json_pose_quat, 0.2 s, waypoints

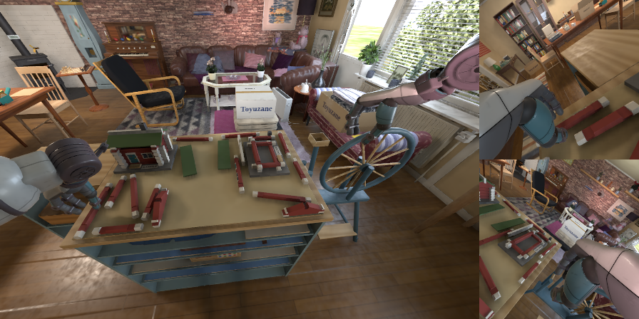R 600 -421 1133, 0 0 -100, 98 18 0, 30, tips 21 33 153, 29 83 154, 5 83 154. L 578 477 920, 1 0 -100, -1 -100 0, 31, tips 21 -32 154, 30 -83 155, 6 -84 155. Base. Head -6 42. Camera 214 -9 1414, 74 -8 -67, -11 -99 0
{"right": {"position": [0.600, -0.421, 1.133], "rotation": [0.001, -0.642, -0.767, 0.001], "gripper": 0.030, "thumb": [0.021, 0.033, 0.153], "index": [0.029, 0.083, 0.154], "middle": [0.005, 0.083, 0.154]}, "left": {"position": [0.578, 0.477, 0.920], "rotation": [0.000, 1.000, -0.004, 0.003], "gripper": 0.031, "thumb": [0.021, -0.032, 0.154], "index": [0.030, -0.083, 0.155], "middle": [0.006, -0.084, 0.155]}, "base": [0.000, 0.000, 0.000], "head": [-0.106, 0.735]}

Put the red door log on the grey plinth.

{"right": {"position": [0.599, -0.421, 1.133], "thumb": [0.021, 0.032, 0.153], "index": [0.029, 0.082, 0.155]}, "left": {"position": [0.575, 0.478, 0.915], "rotation": [0.018, 1.000, -0.002, 0.001], "thumb": [0.021, -0.033, 0.154]}}
